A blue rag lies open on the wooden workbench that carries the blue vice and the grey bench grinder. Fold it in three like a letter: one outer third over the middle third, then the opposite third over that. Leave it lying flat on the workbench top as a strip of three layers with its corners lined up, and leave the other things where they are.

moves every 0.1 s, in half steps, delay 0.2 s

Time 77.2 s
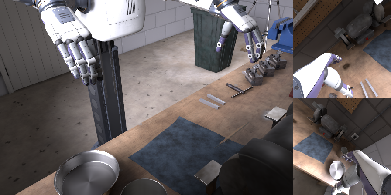C532 R460561379500600500566500425096t515488623i521606624m504606625r487607622l472604602e366508428 L563575425500600500434500575096t515512623i521394624m504394625r487393622l472396602e576560515

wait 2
R496502499500502500500
R489504494501504498500
R482506491501506496500
R475510487501508496500
R471514486503510497500
R469520485504510495500
R471524486505510493500
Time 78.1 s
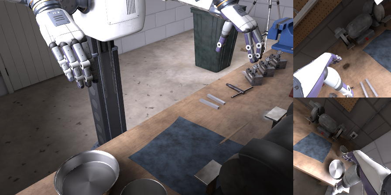C532 R456562378502600501562499422096t515488623i521606624m504606625r487607622l472604602e363514429 L563575425500600500434500575096t515512623i521394624m504394625r487393622l472396602e576560515

R473532486506510494500
R481536489509510493500e484558498
R492542493509508493500e487570493
R505544498509506493500e499576485
R519546500508502494500e505576479
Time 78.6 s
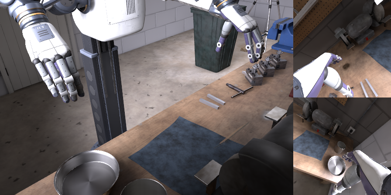C532 R451569375509599506556500417096t515488623i521606624m504606625r487607622l472604602e358528429 L562575425500600500434500575096t515512623i521394624m504394625r487393622l472396602e576560515

R534544506508498494500
R547542510506496496500e528572468
R559538514505492498500e539564463
R570530518503490499500e548550460
R579522522500486500500e558542457
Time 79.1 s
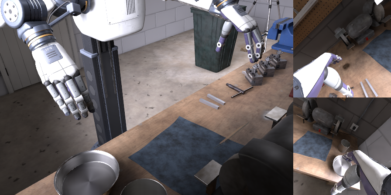C532 R458580376513598513556503417096t515488623i521606624m504606625r487607622l472604602e363545423 L562575425500600500434500575096t515512623i521394624m504394625r487393622l472396602e576560515

R583514523497486503500e562532456
R582508525496484505500e568522456
R578502525494484506500e563510461
R574496524492484506500e561502464
R566492523489486507500e560494468
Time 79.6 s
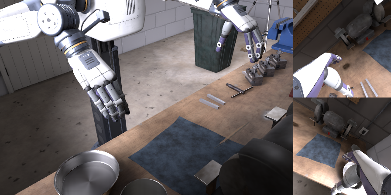C532 R477584381510599513565504424096t515488623i521606624m504606625r487607622l472604602e378552412 L563575425500600500434500575096t515512623i521394624m504394625r487393622l472396602e576560515

R560490521489488507500e557490471
R552490520489488507500e548488477
R543488515489490507500e541482480
R533488514490492505500e532484486
R525492509492494504500e525486490
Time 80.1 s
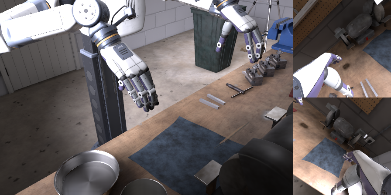C532 R492582386502600504574501432096t515488623i521606624m504606625r487607622l472604602e391550406 L563575425500600500434500575096t515512623i521394624m504394625r487393622l472396602e576560515

R514494507495496502500
R508498503
hold
hold
hold
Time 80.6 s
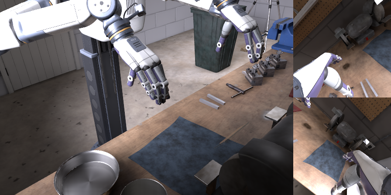C532 R496581388500600500575500434096t515488623i521606624m504606625r487607622l472604602e395548404 L563575425500600500434500575096t515512623i521394624m504394625r487393622l472396602e576560515

B500496500
B500483500
B500467500
B500456500
B500454500
B500461500
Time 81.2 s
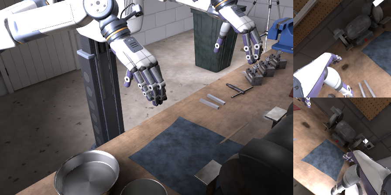C532 R488581380500600500575500434096t515488623i521606624m504606625r487607622l472604602e386548397 L555575418500600500434500575096t515512623i521394624m504394625r487393622l472396602e567560507

B500477500
hold
hold
hold
hold
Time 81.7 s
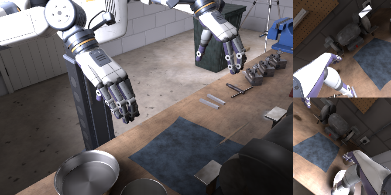C532 R479581373500600500575500434096t515488623i521606624m504606625r487607622l472604602e378548389 L546575410500600500434500575096t515512623i521394624m504394625r487393622l472396602e559560500

hold
hold
hold
hold
hold
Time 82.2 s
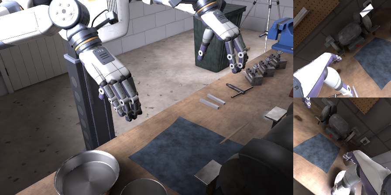C532 R479581373500600500575500434096t515488623i521606624m504606625r487607622l472604602e378548390 L545575410500600500434500575096t515512623i521394624m504394625r487393622l472396602e559560500

hold
hold
R504514499502498501500t500511501i500489501m500488500r500488500l500491504 L473518499502500501500t500489501i500511501m500512500r500512500l500509505
R513530500501496503500 L447534500503498503500
R515544501502496505500t500512501i500487501m500488500r500489500l500493504 L430550499503498503500t500487501i500514501m500512500r500512500l501509504
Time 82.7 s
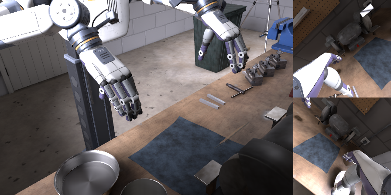C532 R479581373500600500575500434096t515488623i521605624m504606625r487606622l472604602e378548389 L546575410500600500434500575096t515512623i521395624m504394625r487393622l472396602e558560499

R513548498503496503500t500512500i500489500m500488500r500489500l501494503 L433554498503498503500t500488500i500511500m500512500r500512500l501509503
R513552500503496503500t500512500i500488500m500488500r500488500l501483503 L437562497503498503500t500488500i500512500m500512500r500512500l500509502
R513556500501496503500t500512500i500490500m500488500r500488500l501482502 L441568498503498503500t500488500i500510500m500512500r500512500l500517502
R510560501501498503500t500512500i500489500m500488500r500488500l500488501 L448572498t500489500i500511500m500512500r500512500l500515501
R510564501502498501500t500511500i500488500m500488500r500488500l500490500 L453576500502498501500t500489500i500512500m500512500r500512500l500513500
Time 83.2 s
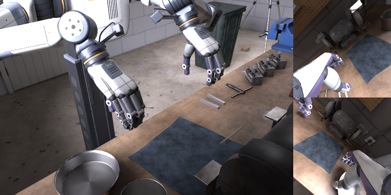C532 R482592373497600503578504437062t515508624i521585626m504585625r488586622l473585610e382552389 L530588410497600503433496574062t515492624i521416626m504415625r488415622l472412609e553569495

R506564500502498501500t500509500i500488500m500488500r500488500l500495500 L462574499t500491500i500512500m500512500r500512500l500504500e484530498
R504560499t500509500i500494500m500495500r500495500 L470570500502500501500t500491500i500506500m500505500r500505500l500504500e487528502
R504552499t500503500i500496500m500496500r500496500l500497500 L481560500502500501500t500497500i500504500m500504500r500504500l500503500
R504546501t500503500r500498500 L485556501t500497500
R504540499499500502500t500501499i500497499 L490546499t500498499i500503499
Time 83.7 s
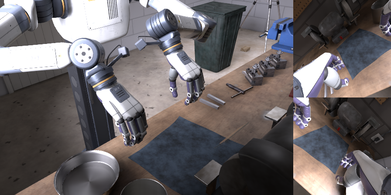C532 R484607373496600504579506438033t515523625i521570626m504570625r488571622l473573609e383558390 L520605410497600504432495573032t515477625i521430626m504430625r488429622l472427609e548577495

R502534501t500507498i500495499m500497499e506506500 L491540501t500493498i500505499m500503499
R502520501t500502500i500500499m500499500 L496524501t500499500i500500499m500501500
R500508500i500501501 Li500498501
Rt500498501m500501500 Lm500499500
hold
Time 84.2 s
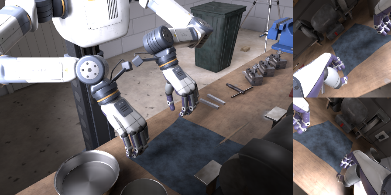C532 R484615373495600504579506439025t515527624i521566625m504568625r488569622l473571609e384560390 L518615410496600505432494573025t515473624i521434625m504433625r488431622l472429609e547581496

hold
R500502500501498498500i500500499 L500502500
R501506498 L502506501499498502500
R501510498 L502510501
R501512498500498500500 L502512501
R501512498 L501512498
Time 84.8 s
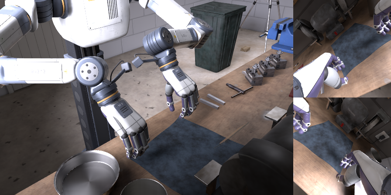C532 R485615373496600504579506439027t515526624i521568625m504568625r488569622l473571609e384560390 L518615410496600504432494573029t515475624i521431626m504432625r488431622l472429609e547581497

R501512498 L500512500
R500512500 L500512500
R500512500 L500512500
R500512500 L500512500500498500500
R502512501 L500512500
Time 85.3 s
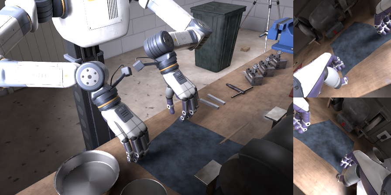C532 R485619373496600504580506440027t515526624i521568625m504568625r488569622l473571609e384561390 L518618410496600504431494573029t515475624i521431626m504432625r488431622l472429609e546583497

R500512500 L500512500
R500500500 L500500500i500500499
hold
Ri500501501
hold
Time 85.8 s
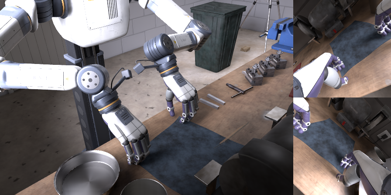C532 R485620373496600503580505440027t515526624i521568625m504568625r488569622l473571609e384562390 L518620410496600504431494572028t515475624i521432625m504432625r488431622l472429609e546583497

hold
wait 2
R500502500 L500502500
R499504502501502503500 L499502502500502500500
R493504513501504503500i500500499 L497502509500504500500
R486504523 L492502516500506500500
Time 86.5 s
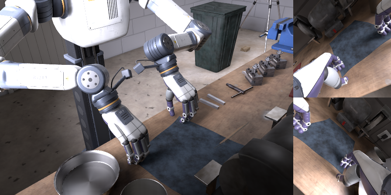C532 R485620373496600504579506440028t515526624i521568626m504568625r488569622l473571609e384562390 L518620410496600504431494572029t515475624i521432625m504432625r488431622l472429609e546583497

R477504534500506500500 L487502525500508500500
R471502541500508500500 L482502532500508500500
R468502550500510500500 L480502538500510500500i500500501
R466502554500510500500i500500501m500500501 L480502540500510500500m500500501
R466502554500510500500 L480502540500510500500
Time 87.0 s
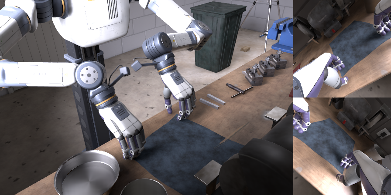C532 R480620379496600504577506436028t515526624i521568625m504568625r488569622l473571609e380562392 L516620415496600504435494576029t515475624i521431625m504432625r488431622l472429609e548585502

R468502548499510497500 L480504538499508497500i500501500
R471506541494506494500 L479504535492506493500
R474508533486504486500m500501500 L479506531485502488500
R478510526479502480500 L481510525478500484500e503512520
R480510521477500475500 L483510519473500480500
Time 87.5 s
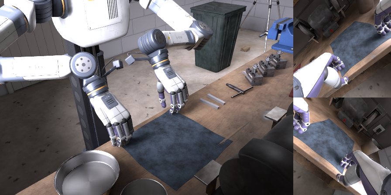C532 R473620391499600501572501430028t515526624i521569626m504568625r488569622l473571609e372563394 L511620424500600500440500580029t515475624i521432626m504432626r488431622l472429609e550588508

R484512516476498472500 L486512516470500477500m500500499
R486512514474500472500 L486512514468500476500
R488512515474500472500m500499500e472512520 L489512513468500476500
R489512513474500472500 L490512511468500476500
R490512511473500474500m500498500 L490512509470500477500
